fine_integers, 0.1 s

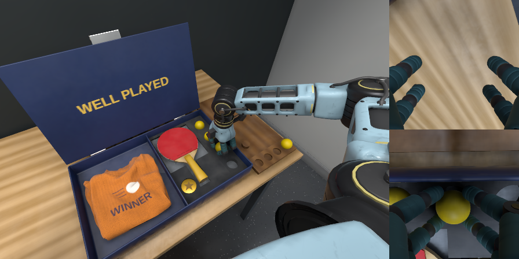R 418 -335 841, 0 -5 -100, -100 -1 0, 19, tips 19 -18 130, 19 16 131, -19 16 131, -19 -18 130. L 396 286 991, 0 0 -100, -87 50 0, 69, tips 19 43 131, 19 -42 131, -19 -43 131, -19 43 131. Base. Head -32 49. Camera 120 -41 1403, 56 -35 -75, -52 -85 0
41774,-33547,84119,22026,-21875,551,1864,1881,-1850,13040,1857,1634,13056,-1857,1617,13086,-1857,-1803,13030,39595,28630,99095,15719,-27158,29,6917,1875,4303,13124,1857,-4234,13147,-1857,-4286,13082,-1857,4253,13081,0,0,0,-5511,8506

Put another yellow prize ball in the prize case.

41778,-33522,83873,22041,-21877,571,413,1868,-1662,12990,1857,1239,12935,-1857,1323,13013,-1857,-1394,12910,39598,28632,99094,15719,-27158,30,6943,1873,4322,13123,1857,-4269,13146,-1857,-4322,13081,-1857,4288,13080,2,-4,1,-5483,8503
